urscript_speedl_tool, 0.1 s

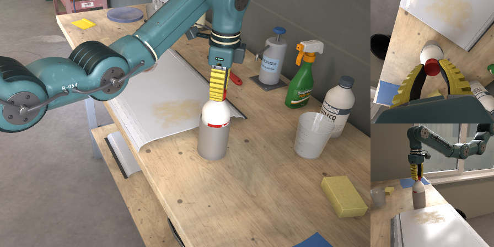R 101 456 704, 1 100 1, 29 -1 96, 30. Camera 645, 3 62 79, 100 -4 0

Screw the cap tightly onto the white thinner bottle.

speedl(in_tool([0.008, -0.005, 0.013, -0.01, -0.01, 2.10]), a=5)
rq_move(247)
